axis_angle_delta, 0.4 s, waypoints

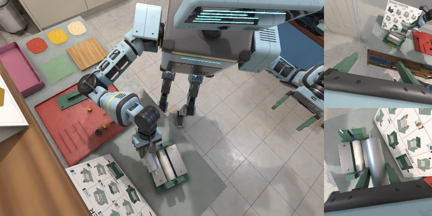R 546 -180 197, 43 6 -90, 51 -84 19, 43. L 367 368 352, 58 -52 -62, -66 -75 1, 110. Base. Camera 664 -170 947, -41 4 -91, -10 99 9

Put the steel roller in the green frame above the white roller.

right position: 2.2 8.7 -0.8; rotation: 0.84 0.38 -0.40 3.9; gripper: 3.3
left position: -0.1 0.0 0.0; rotation: -0.90 -0.31 -0.31 0.1
